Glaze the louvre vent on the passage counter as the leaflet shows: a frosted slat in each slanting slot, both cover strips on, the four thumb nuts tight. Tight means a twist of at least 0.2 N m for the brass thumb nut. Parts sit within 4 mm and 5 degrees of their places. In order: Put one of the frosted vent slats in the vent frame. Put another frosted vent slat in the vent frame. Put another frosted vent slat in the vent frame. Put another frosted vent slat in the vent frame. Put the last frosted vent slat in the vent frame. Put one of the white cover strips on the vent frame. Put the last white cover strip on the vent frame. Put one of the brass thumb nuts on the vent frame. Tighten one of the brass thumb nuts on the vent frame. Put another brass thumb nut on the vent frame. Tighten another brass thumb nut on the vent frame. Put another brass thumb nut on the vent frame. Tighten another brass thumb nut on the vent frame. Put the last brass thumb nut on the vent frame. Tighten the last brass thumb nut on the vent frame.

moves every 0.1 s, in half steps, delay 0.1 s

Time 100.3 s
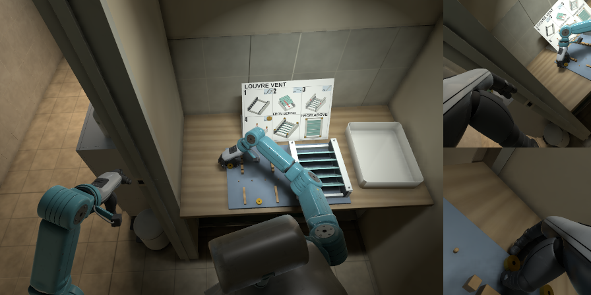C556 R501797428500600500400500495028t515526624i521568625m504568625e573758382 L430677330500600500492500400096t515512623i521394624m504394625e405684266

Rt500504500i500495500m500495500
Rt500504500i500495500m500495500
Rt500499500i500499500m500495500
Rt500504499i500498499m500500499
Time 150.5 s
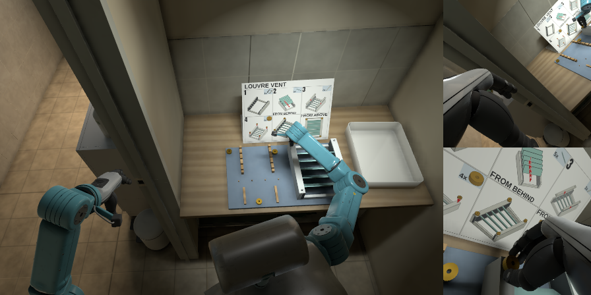C556 R573781450499600500560500580019t513529624i521564625m504562624e603752377 L430677329500600500493500400096t515512623i521394624m504394625e405684266

R499500502498526499500t506508498
R500500500
hold
R500500500500492500500t502506498i499497499
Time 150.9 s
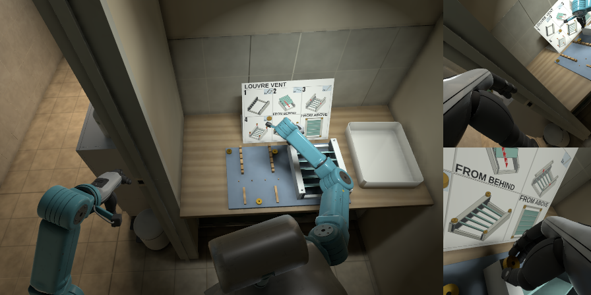C556 R573780450500600500575500567019t516529624i522563625m505563625e599752379 L430677329500600500492500400096t515512623i521394624m504394625e405684266

R502502501500454500500t500502500i500499500m500499500
R503502500500414500500t500499500i500501500m500501500
R501500498500394500500t499499500m500502500
R501500498500388500500t498499500i500502500m500503500
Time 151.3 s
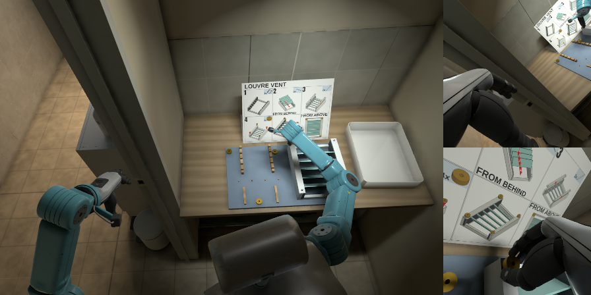C556 R573781450500600500541500591022t517528624i522565625m505564625e612750373 L430677329500600500492500400096t515512623i521394624m504394625e405684266

R498500499499390502500t499498500i500502500m500503500
R498498499499392502500i500502500e545460478
R500498500500396503500t500498500
R503498502500400503500t499501500m500501501
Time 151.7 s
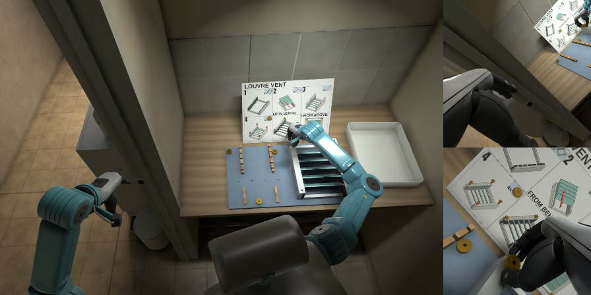C556 R573781450501600499473501596026t516526624i522567625m504566625e621744369 L430677329500600500492500400096t515512623i521394624m504394625e405684266

R502498504500402503500t500502500i500499500
R500500503499400502500t500508499i499496499m500499500
R497500500502436501500t500501500i500499500m500499500
R498500499502512501500t500504499i500498499m500498499
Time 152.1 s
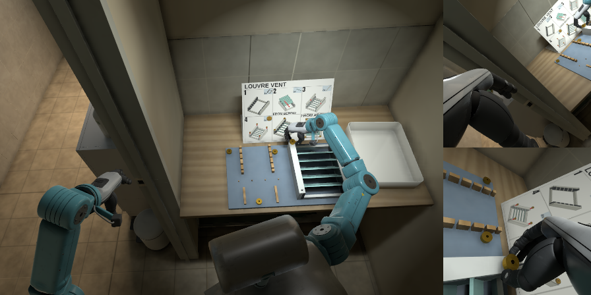C556 R573781450500600499412500548023t516529624i521566625m504567625e613745374 L430677330500600500493500400096t515512623i521394624m504394625e405684266

R501500498501574498500t500509498i500495499m500497499
R500500497500596500500t501515496i499492498m500495499
R497500500500598500500i499491498m500496499
R499500502500600500500t503513497i499490498m500496499
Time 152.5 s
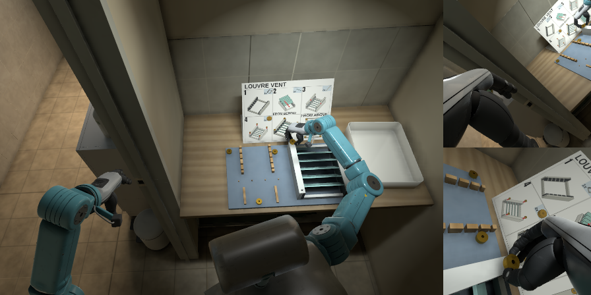C556 R573781450501600500438501579019t514531624i521565625m504564624e621743369 L430677329500600500492500400096t515512623i521394624m504394625e405684266

R499500502502604501500t505509498i499494499m500497499
R499500502502610501500t507510498i499493498
R499500502500612500500t509509498i499494498m500499500
R494500501500612500500t510508498
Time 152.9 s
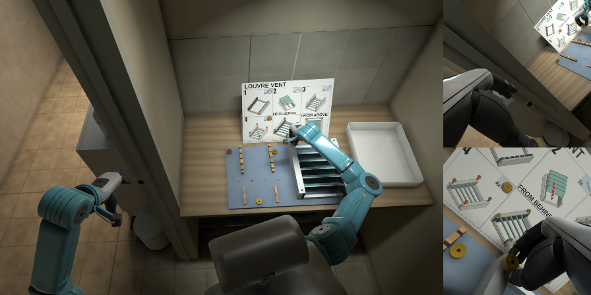C556 R574781450500600500509500600017t510531623i521564625m504562624e618745370 L430677329500600500492500400096t515512623i521394624m504394625e405684266

R494500501500610500500t510507499i500496499m500501501
R494498501500576500500t509507499m500501500
R494500501498534499500t509506499i500497499
Rt506506499m500501500
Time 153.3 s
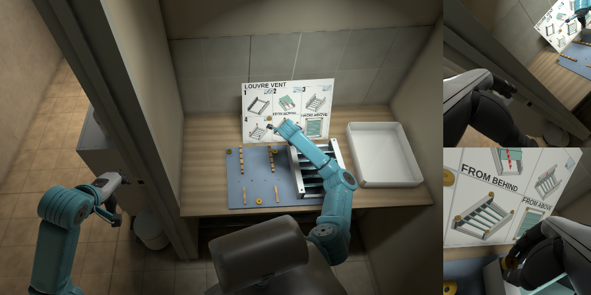C556 R573780450499600500574500568020t513529624i521565625m504563625e600752379 L429677330500600500493500400096t515512623i521394624m504394625e405684266

Ri499497499
R499500502500496500500
R499500502500462500500t500502500i500499500
R500500503500420500500t498499500i501500500
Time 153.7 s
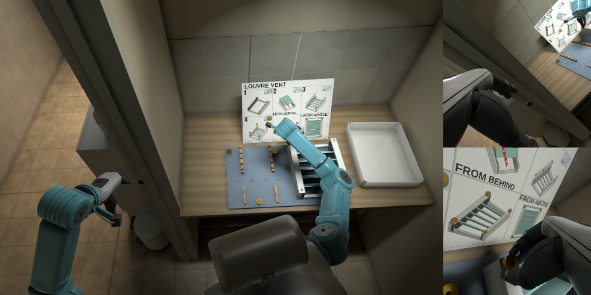C556 R573781450500600500574500567020t517529624i521565625m504563625e600752379 L430677330500600500493500400096t515512623i521394624m504394625e405684266

R502502501500396500500t497498500i501501500m500501500
R501502498500388500500t497498500i500502500m500502500
R501500498499388502500t498498500i500503500m500503500e568456465
R500498500499392502500
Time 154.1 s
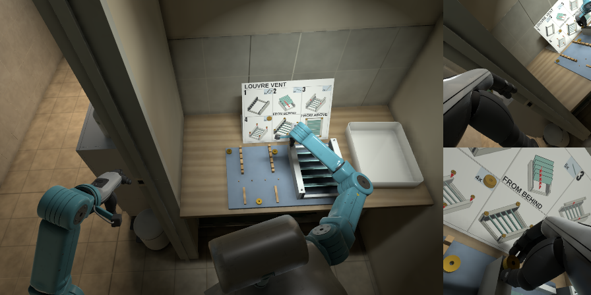C556 R573781450501600500505500600024t515527625i521566625m504565625e619745370 L430677330500600500492500400096t515512623i521394624m504394625e405684266

R500498500500396503500t499498500i500501500
R502500501500400503500t500498499m500502500
R502500504502402501500t501503499
R500500503500400500500t501508499i500499500m500499500
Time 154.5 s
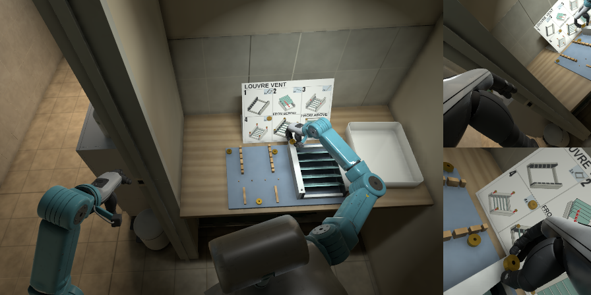C556 R573781450500600500436501577028t514525624i521568625m504567625e619743370 L430677330500600500493500400096t515512623i521394624m504394625e405684266

R498500499500422500500t501504500i500498500m500497500
R498500499500496500500t500502500i500496500m500496500
R500500500500566500500t500502499i500499500m500501500e551486469
R500500497500594500500t501508498i499497499m500500499
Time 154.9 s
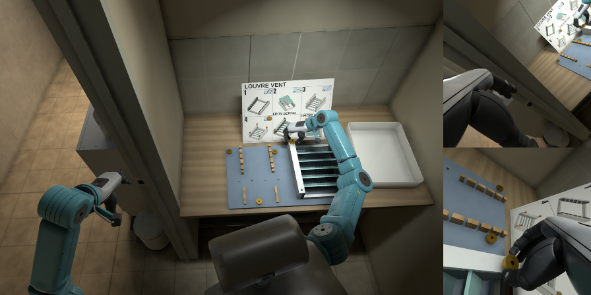C556 R573781451500600500414500550023t515528624i521566625m504565625e614744374 L430677330500600500493500400096t515512623i521394624m504394625e405684266

R497500498500598500500t502513496i499493498m500499499
R497500500500600500500t502514496i499492497m500497499e509504491
R499500502502604501500i500492498
R499500502502608501500t504513497i500492498m500497500
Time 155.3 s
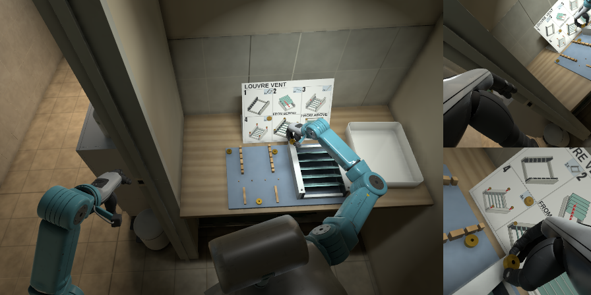C556 R573781450501600499467501594019t513531623i521565625m504565624e621742369 L430677329500600500492500400096t515512623i521394624m504394625e405684266

R499500502502612501500t507513497i499492498m500498500
R500500503500614500500t509513497
R500500503500612500500
R496498502500584497500
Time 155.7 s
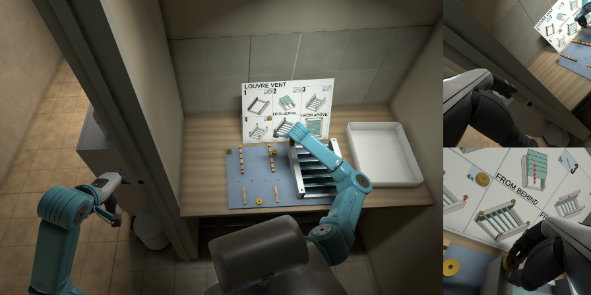C556 R573781450499600500544500590018t510531623i522564625m504563624e610749374 L430677329500600500493500400096t515512623i521394624m504394625e405684266

R494498501500542497500t510512497i499494498
R497500500t510511497
hold
Rt508510498
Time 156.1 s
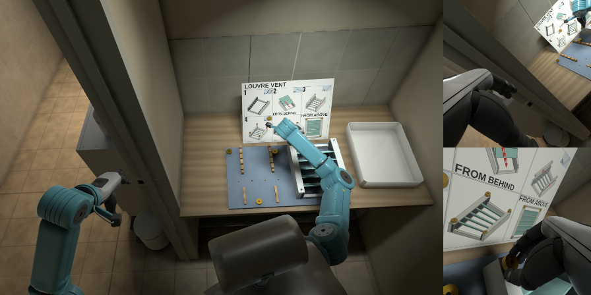C556 R573781450500600501575500566018t512531624i521565625m504563624e600751379 L430677329500600500493500400096t515512623i521394624m504394625e405684266

R499500502498472499500t503505499i500497499
R499500504497428500500t499500500i501500500
R499502504499398502500t499499500i500501500m500501500e588472461
R499502502499388502500t499499499i500502500m500502500
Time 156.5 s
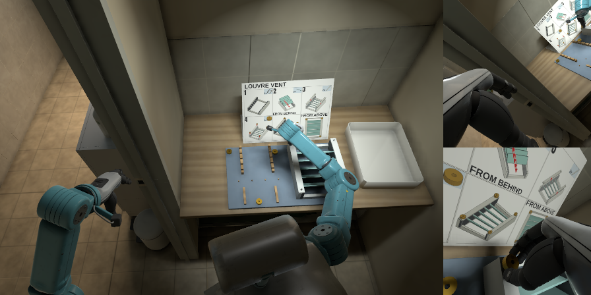C556 R573780451500600500549500587021t513529624i521566625m504563624e610749374 L430677329500600500492500400096t515512623i521394624m504394625e405684266

R501500498499388502500t499499499i500503500m500503500
R500498500499390502500i500501500
R502498501500394503500t503500501i500502501m500502501e528470488
R502498501500398503500t503506500i500497500m500499501
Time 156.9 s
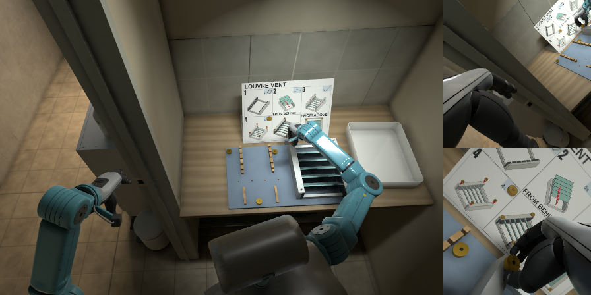C556 R572781450501600499471501596025t512527623i521568625m504566624e621742369 L430677330500600500492500400096t515512623i521394624m504394625e405684266

R502498501502424501500t503512498i500494499m500497500
R499500502502496501500t502515496i500490498m500495499
R499500502500562500500
R499500502500596500500t501515496i499493498m500496499
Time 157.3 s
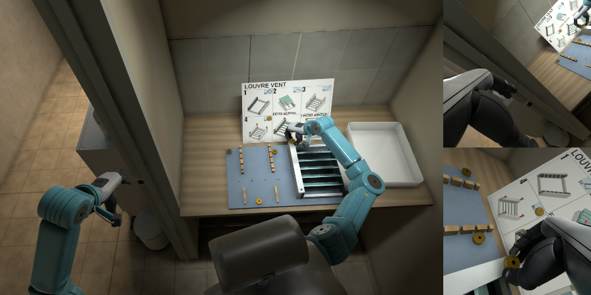C556 R573781450501600500440501580019t515530624i521565625m504564625e621742369 L430677330500600500492500400096t515512623i521394624m504394625e405684266

R500500503502606501500t503515496i499493498
R499500502502608501500t506514497
R499498502502612501500t508512497i499494498m500498499
R496498502500612500500t510509498i499495499m500499500
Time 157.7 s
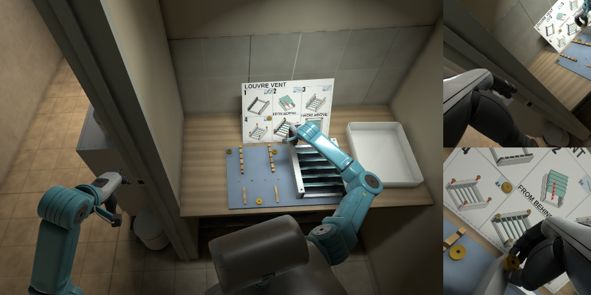C556 R573781450500600500519500598017t509532623i522565625m504561624e614746373 L430677329500600500492500400096t515512623i521394624m504394625e405684266

R496500502500610500500t510507498i499497499m500501500
R496500502501576498500t509506499i499498500m500502501
R494498501500532497500t508504500i500499500
Rt506505499i500497499m500501500
